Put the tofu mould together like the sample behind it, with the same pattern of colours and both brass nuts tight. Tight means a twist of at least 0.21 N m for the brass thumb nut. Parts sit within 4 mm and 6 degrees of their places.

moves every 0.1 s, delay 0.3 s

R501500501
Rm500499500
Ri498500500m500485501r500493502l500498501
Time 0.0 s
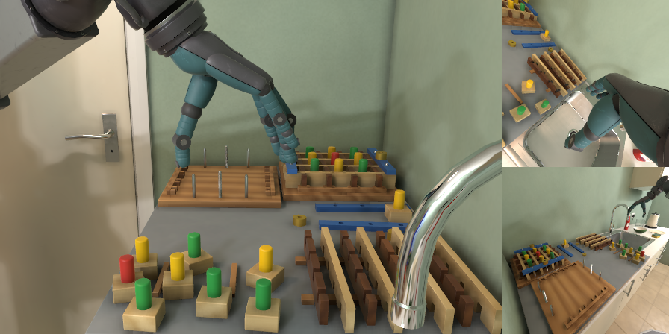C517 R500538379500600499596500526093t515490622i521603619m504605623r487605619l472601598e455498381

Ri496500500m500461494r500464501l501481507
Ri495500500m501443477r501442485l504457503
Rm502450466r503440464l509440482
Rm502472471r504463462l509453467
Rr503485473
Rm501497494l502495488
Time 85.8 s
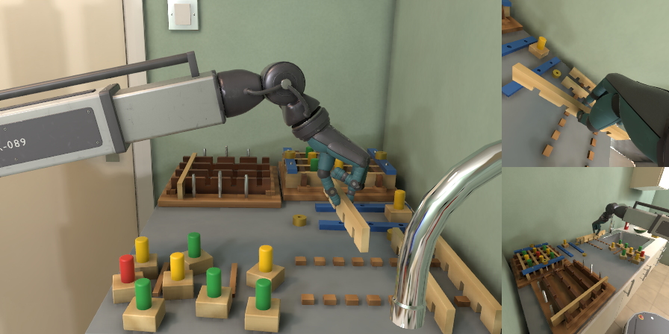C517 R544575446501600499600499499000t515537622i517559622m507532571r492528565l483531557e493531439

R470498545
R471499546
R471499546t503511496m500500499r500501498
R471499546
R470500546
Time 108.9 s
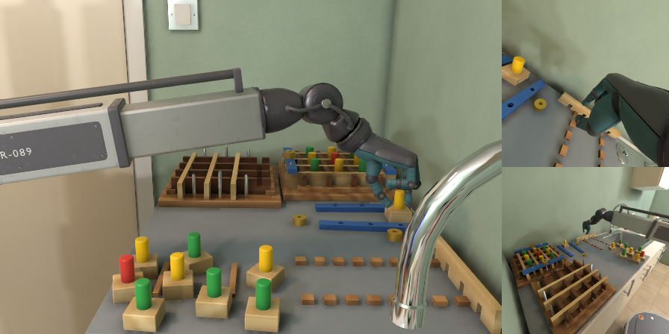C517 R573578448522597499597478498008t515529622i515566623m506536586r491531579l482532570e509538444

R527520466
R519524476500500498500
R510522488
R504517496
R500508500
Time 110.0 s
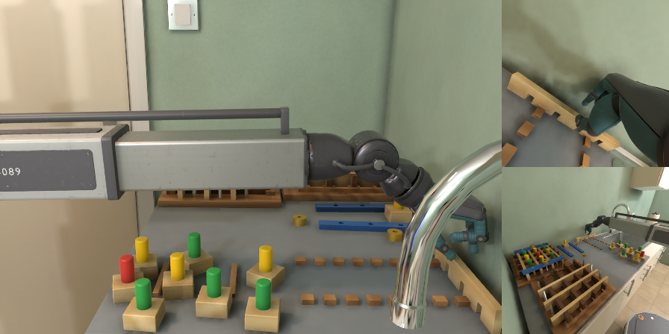C517 R591591425528596499596472499008t515529622i515566623m506536586r491531579l482532570e525551423

hold
R500500501
hold
R500500500
hold
R500503500
R500508500499500500500
R500512500
R500514499
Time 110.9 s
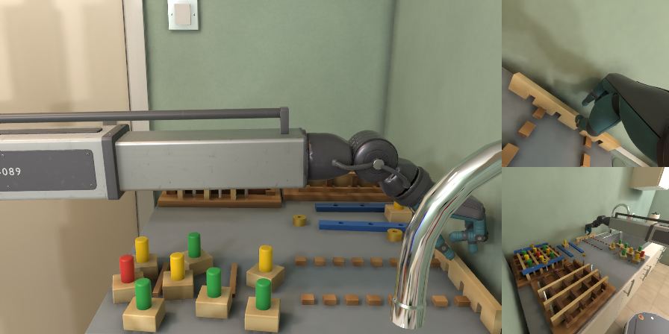C517 R591591426528596499596472499008t515529622i515566623m506536586r491531579l482532570e525551423

R500512499
R500509500
R500505500
hold
hold
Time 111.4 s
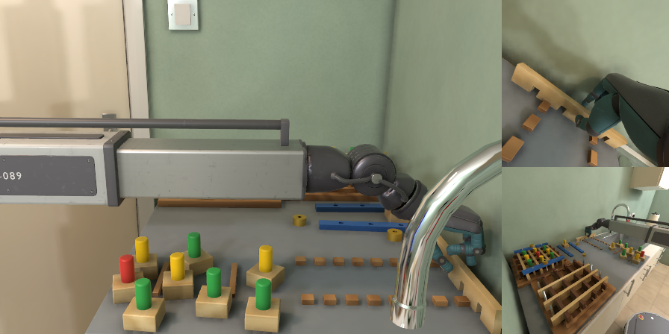C517 R591597425528596499596472499008t515529622i515566623m506536586r491531579l482532570e525556423

hold
Rt500503500i500496499
R500500500t501504500i501495499
Ri500497500
Rt500504501i500497500
Rt500503500i501496499
Rt500504500i500499500
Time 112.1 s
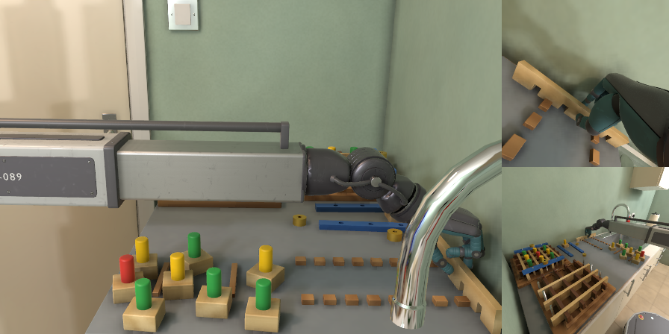C517 R591598425528596498596472499003t515532622i516562622m506536586r491531579l482532570e525557423

Rt500501499
Rt501506498i501495499m500500499r500499498l501500499
Rt501511496i502487497m500498496r501499496l501499496
Rt501513495i502485496l502499496
R500500500t501513495i502487496m501498496r500499496l502499496
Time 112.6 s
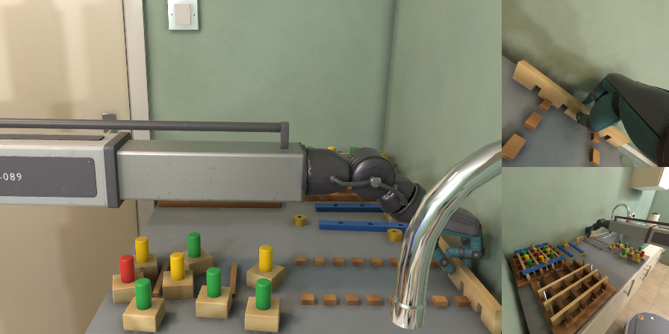C517 R591598425528596498596472499000t515535622i516562622m506536586r491531579l482532570e525557423

Rt501516494i502487496m501498496r500499496l502500496
R500500500t501515495i502489497m500499496r500499496l501499496
Rm500499496r500499496l501499496
Rt501513496i502490497m500499496r500499496l501499496
Rt501512496i501492498m500499496r500499496
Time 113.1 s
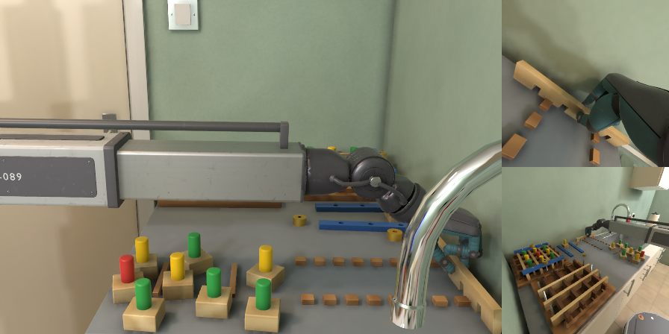C517 R591598425528596498596472499000t515536622i516558621m507533580r492530573l484531564e525557423

Rt501510497i501494498m500499496r500499496
Rt501514495i501490497m500500496r500499496l500501499
Rt502516494i502487496r500500496
R500498500m500500497
R500494500r500500497l500501499
R500484501t501516494m500500498r500500497
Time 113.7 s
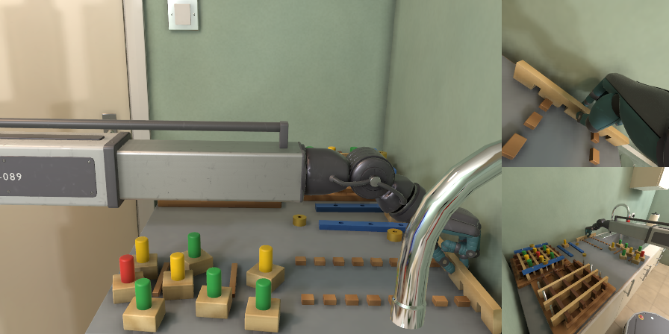C517 R591597425528596499596472499000t515536622i516558621m507532573r492528567l484530558e524557423

R498472504
R492464512
R484461523
R478466533500500501500
R473474540500500502500
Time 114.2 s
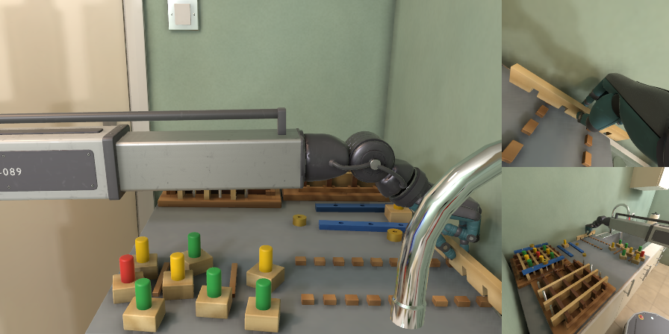C517 R590591426528596498596472499000t515536622i517558621m507532570r492528565l483531556e524552424

R471481543500500503500t503516494r500501498
R470486545
R470490546501500502500
R470494546501500503500
R470496545
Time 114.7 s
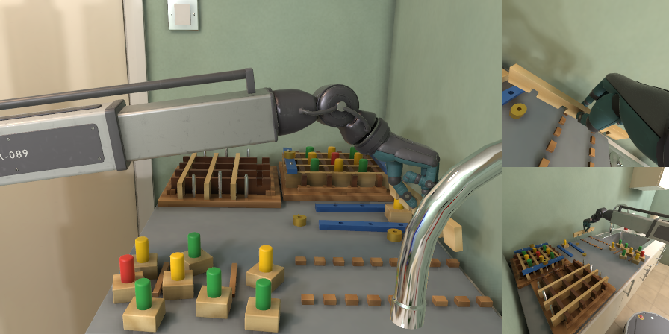C517 R577575445526597498597474499000t515536622i517558621m507532570r492529564l483531556e513538439

R469497546500499502500
R469499546500499503500
R470500546500500503500
R470500545500500503500
R469499545
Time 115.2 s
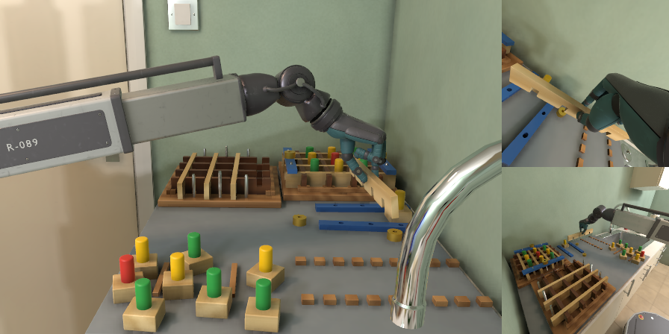C517 R561572470523597499597477499000t515536622i517558622m507532570r492529564l483531556e499534459

R469499546501500502500
R470500546501500503500
R470500545500500503500t504516493
R470500545
R470500545500500502500
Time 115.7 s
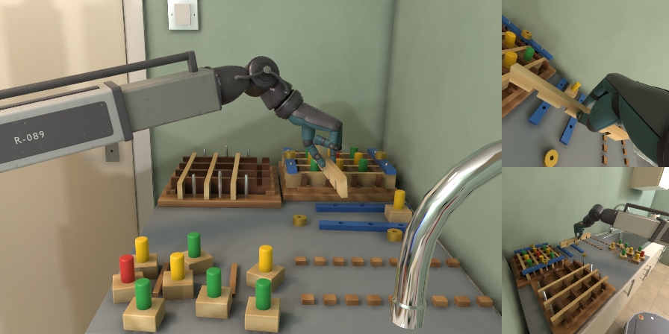C517 R545572494519598499598481499000t515536622i517558622m507532570r492529564l483531556e486533479

R470500545500499503500
R470499546501499503500
R469499546501500503500
R469501545
R470504544500500503500
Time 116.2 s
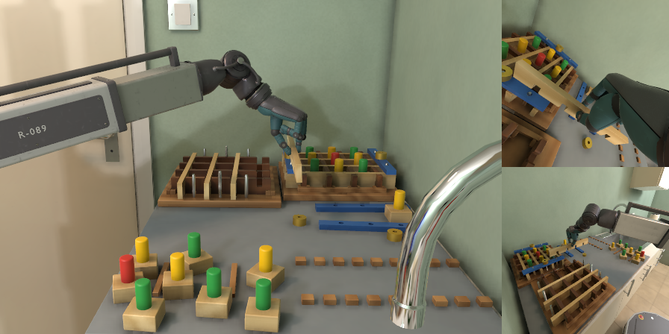C517 R530572516516599498599484499000t516536622i517558622m507532570r492529564l483531556e474532499

R474509540
R480515532
R486518520
R493517509
R499511501500500501500
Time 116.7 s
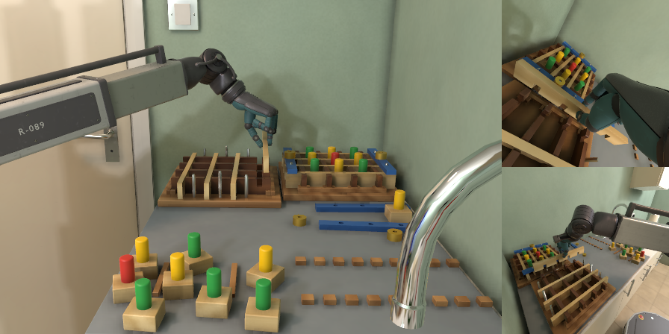C517 R513575541512599499599488499000t516536622i517558622m507532570r492529564l483531556e463532519

hold
hold
R501500499
hold
hold
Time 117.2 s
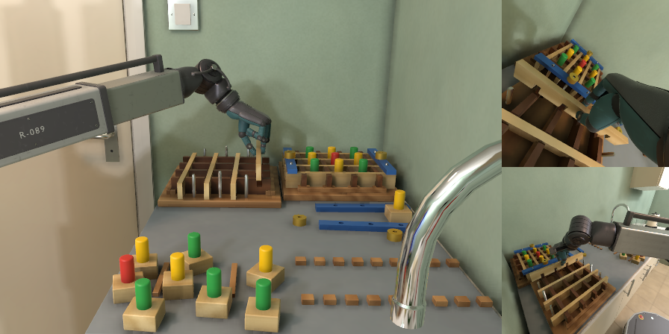C517 R510581545512599499599488499000t516536622i517558622m507532570r492529564l483531556e460538524

hold
R502499499
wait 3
R501501498500500501500
R502503497500500502500
R503504497499500503500
R503505498
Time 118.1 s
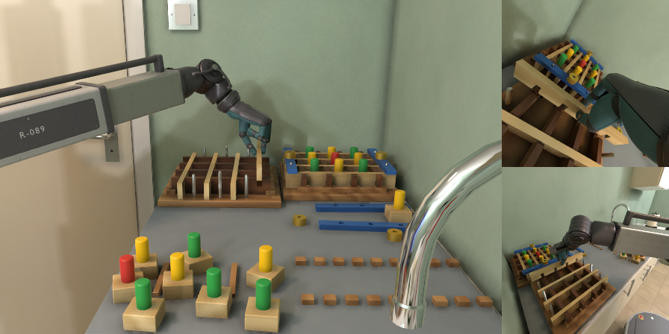C517 R511581545511599499599489499000t516536622i517558622m507532570r492529564l483531556e460538524

R502505499
R501505499
R501506499
R501506499
R501505499t501516493
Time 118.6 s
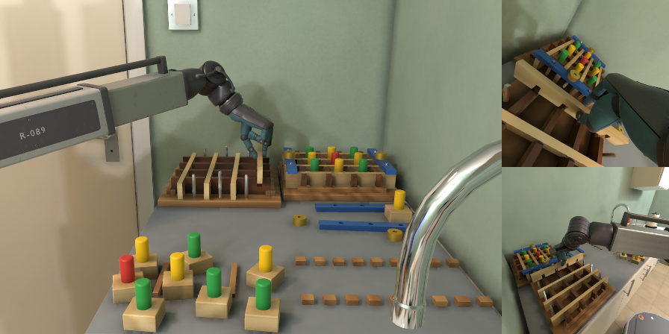C517 R511583545508600498600492499000t516536622i517558622m507532570r492529564l483531556e462539524

R501505499
R501505499
R501506499
R500506500
R500506500
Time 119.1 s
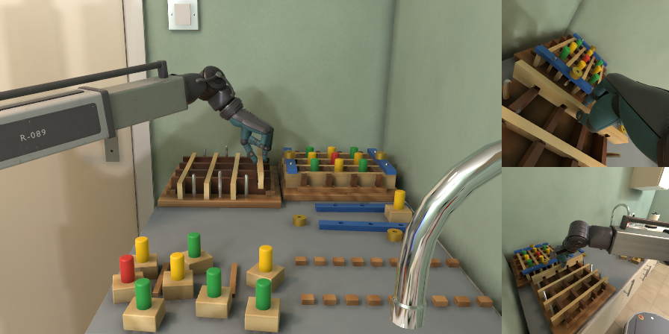C517 R511586544508600498600491499000t516536622i517558622m507532570r492529564l483531556e462541524

R501505499
R501505499
R501506499
R501506499
R501505499
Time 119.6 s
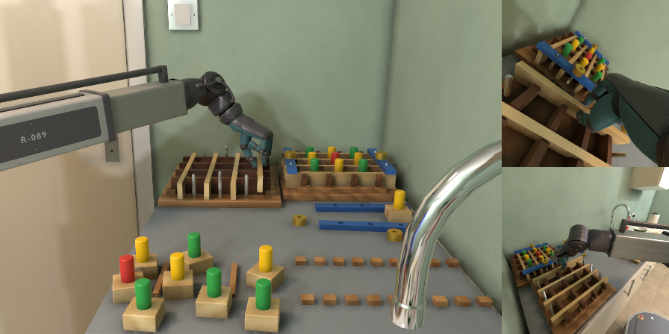C517 R511589545509600498600491499000t516536622i517558622m507532570r492529564l483531556e462544524

R501505499
R501505499
R501503499
hold
hold
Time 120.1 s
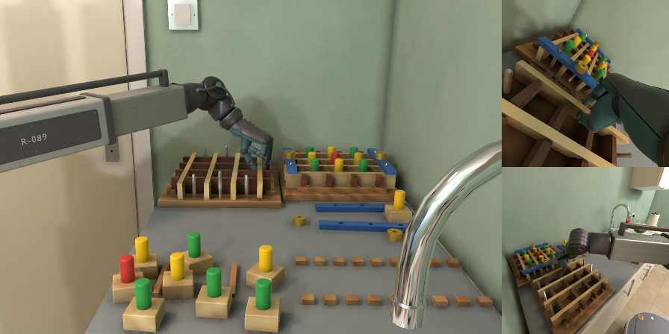C517 R511592545508600498600491499000t516536622i517558622m507532570r492529564l483531556e462547524

Rt501508497i501494498r500500499
Rt501500500i500501500r500500499l500500499
R501499499t500499500r499500500l499500500
R501497499r499500500l500500501
R501491499t500499500i500500501r501500500l500500501
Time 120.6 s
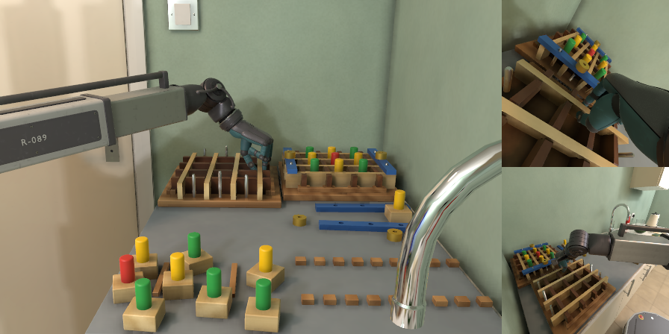C517 R511593545509600498600491499000t516536622i517559622m507532570r492529564l483531556e462547524

R501483498i500501500r501500500l501500500
R501472492500499500500t500495500i499505501m500500501l501500501
R501467482500498500500t500492500i499508501m500501508r499501506l500500506
R500475466500497501500t500490500i499510501m500502510l499500507
R500488452500495501500t499493500m500501506l499500510
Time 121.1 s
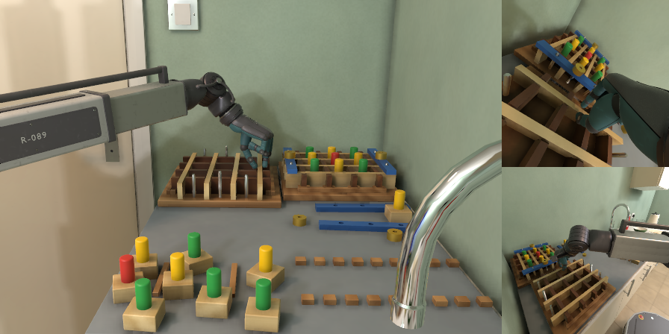C517 R511588544509600498600491499000t516534622i517561622m507532570r493529564l483531556e462544524

R501496445501494501500m500500506r500500506l500500505
R501499443501494501500m500501506r500500505
R501500444500495501500r499501504l500501502
R501500444499495501500r499502503l500501505
R502500444499494501500m499502503l500501505
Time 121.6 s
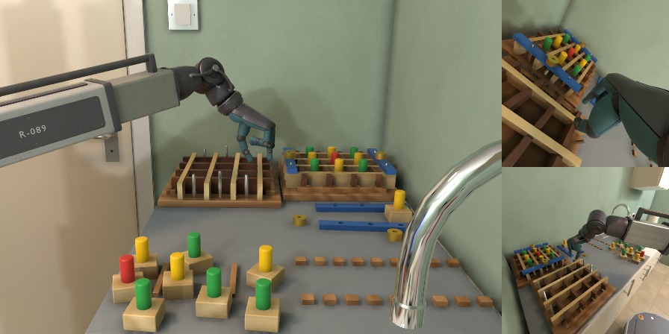C517 R511579523508600499599493507014t515523622i515571623m507533581r492530573l482531565e461536505

R502500444500494501500l500501502
R504500445500495501500l500501502
R507500445500495501500
R511500446500494501500
R515500446499494501500
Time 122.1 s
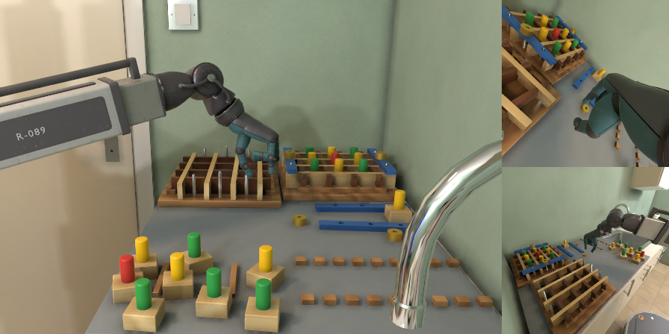C517 R511579494506600500598494517016t515523622i515571623m506536586r491532578l482532569e460536477

R517500447499494501500
R516500447499495501500
R513500446500495501500
R511500446500495501500
R509501445499495501500
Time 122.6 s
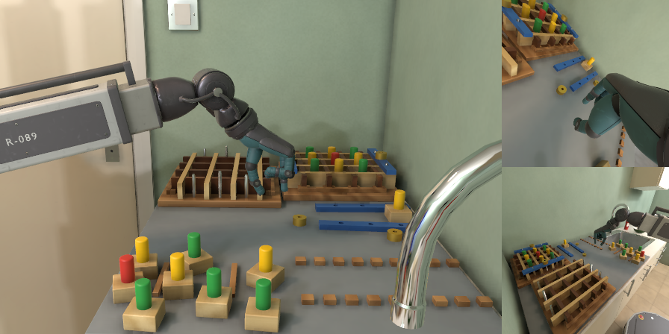C517 R517579466504600500596496527016t515523622i515571623m506536587r491532578l482532570e465536452

R507501445499495501500
R503500445499495501500
R500500445500495501500
R496500445500495501500
R492500446499495501500
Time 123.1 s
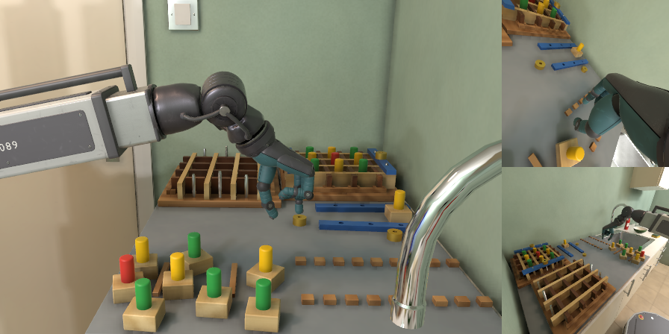C517 R521580438502600500593498536016t515523622i515571623m506536587r491532578l482532570e470535427

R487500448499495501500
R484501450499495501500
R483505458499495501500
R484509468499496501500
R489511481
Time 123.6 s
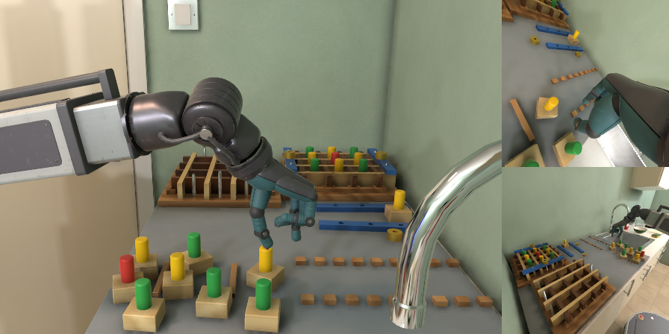C517 R516579410501600500589499545016t515523622i515571623m506536587r491532578l482532570e469535402

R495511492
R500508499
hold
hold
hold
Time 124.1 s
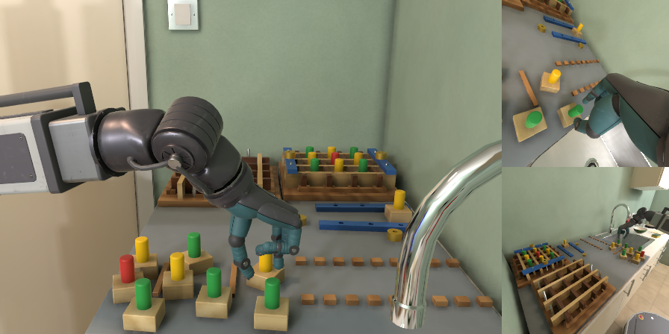C517 R510584398501600500587500549016t515523622i515571623m506536587r491532578l482532570e464538390

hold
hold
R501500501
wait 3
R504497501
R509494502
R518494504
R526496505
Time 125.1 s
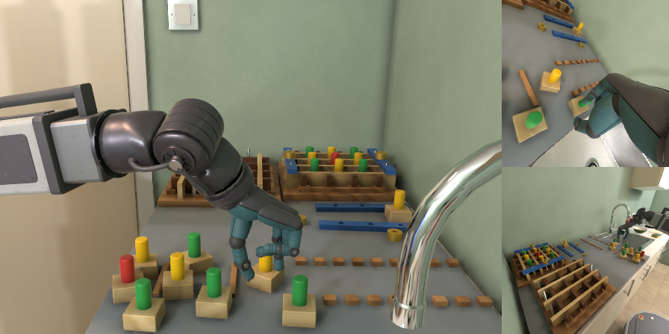C517 R510584398500600499587500549016t515523622i515571623m506536587r491532578l482532570e464538390

R528500505
R524503505
R515505504
R507506502
R502505500
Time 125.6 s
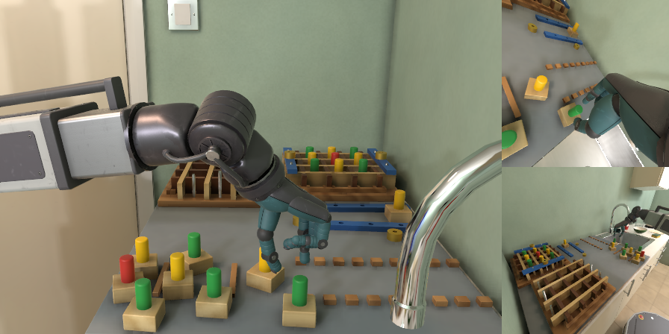C517 R521582400500600499587500549016t515523622i515571623m506536587r491532578l482532570e474536391

hold
hold
hold
R500506500
R500512500
R501515500
